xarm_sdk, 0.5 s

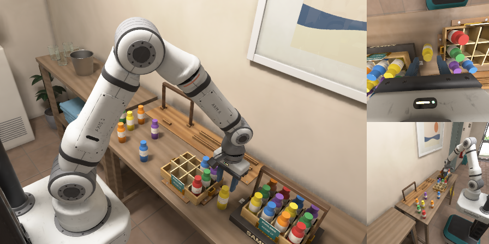R 459 -232 121, 1 0 -100, -1 100 0, 46. Base. Camera -86 -542 793, 58 57 -58, 73 -69 6
arm.set_servo_cartesian([458.6, -231.8, 120.9, 180.0, 0.4, -179.2])
arm.set_gripper_position(358)
base.move(0.0, 0.0, 0.0)

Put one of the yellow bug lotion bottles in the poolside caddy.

arm.set_servo_cartesian([459.5, -232.5, 96.5, 180.1, 0.4, -179.3])
